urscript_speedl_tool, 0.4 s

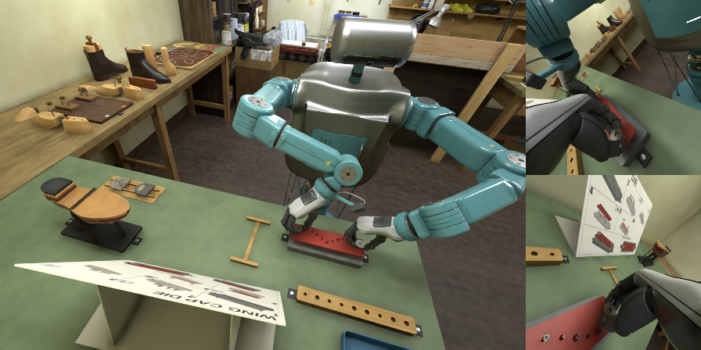R 134 563 409, 0 100 0, -97 0 -25, 19, tips 17 29 125, 24 63 125, 7 63 125. L 306 563 363, 0 100 0, 90 0 -43, 18, tips 13 -31 124, 24 -64 125, 6 -64 125. Base. Camera 1478, 4 66 75, 100 -6 0

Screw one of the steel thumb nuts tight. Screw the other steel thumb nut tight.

speedl(in_tool([0.001, 0.002, -0.001, 0.00, 0.01, -0.14]), a=5) # right
rq_move(192) # right
set_thumb([0.001, -0.017, 0.003]) # right
set_index([0.000, 0.010, 0.002]) # right
set_middle([0.000, 0.013, 0.003]) # right
speedl(in_tool([0.001, -0.001, 0.002, -0.01, 0.00, -0.15]), a=5) # left
rq_move(194) # left
set_thumb([0.002, 0.023, 0.004]) # left
set_index([0.003, -0.017, 0.003]) # left
set_middle([0.000, -0.015, 0.003]) # left
set_base([0.000, 0.000, 0.000])
